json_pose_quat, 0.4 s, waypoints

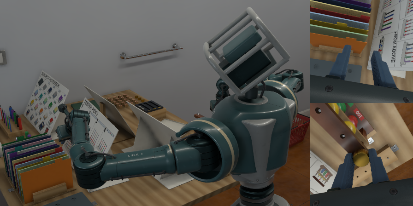R 388 -454 178, -1 0 -100, -67 -75 1, 25. L 651 243 290, 68 -23 -70, -31 -95 1, 35. Base. Camera -472 1038 994, 60 -70 -38, -76 -65 -1
{"right": {"position": [0.388, -0.454, 0.178], "rotation": [0.002, 0.934, -0.357, -0.002], "gripper": 0.025}, "left": {"position": [0.651, 0.243, 0.290], "rotation": [0.065, 0.911, -0.143, 0.382], "gripper": 0.035}, "base": [0.000, 0.000, 0.000]}

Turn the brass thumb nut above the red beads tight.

{"right": {"position": [0.388, -0.454, 0.179], "rotation": [0.002, 0.895, -0.445, -0.003], "gripper": 0.000}, "left": {"position": [0.651, 0.243, 0.291], "rotation": [0.067, 0.911, -0.145, 0.381]}}
